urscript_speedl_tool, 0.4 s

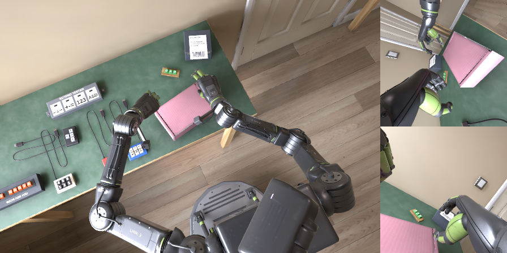R 9 1217 512, -32 81 49, -28 -57 77, 52, tips 15 14 125, 24 80 125, 6 81 125, -10 40 66, -21 39 59. L -189 1212 413, -27 88 39, -81 1 -58, 39, tips 15 -19 125, 21 -73 126, 4 -72 125, -13 -73 121, -27 -75 110. Base. Camera 1349, -2 96 26, 100 2 0

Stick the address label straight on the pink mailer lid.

speedl(in_tool([-0.100, 0.117, 0.166, -0.34, -0.56, 0.40]), a=5) # right
rq_move(173) # right
set_thumb([0.000, 0.011, 0.000]) # right
set_index([0.000, -0.021, 0.000]) # right
set_middle([0.000, -0.019, 0.000]) # right
set_ring([0.000, 0.000, 0.000]) # right
set_little([0.000, 0.000, 0.000]) # right
speedl(in_tool([0.049, 0.045, -0.044, 0.02, 0.60, -0.01]), a=5) # left
rq_move(171) # left
set_thumb([0.001, -0.003, -0.001]) # left
set_index([0.000, 0.003, -0.001]) # left
set_middle([0.000, 0.000, 0.002]) # left
set_ring([0.000, 0.000, 0.000]) # left
set_little([0.000, 0.000, 0.000]) # left
set_base([0.000, 0.000, 0.000])
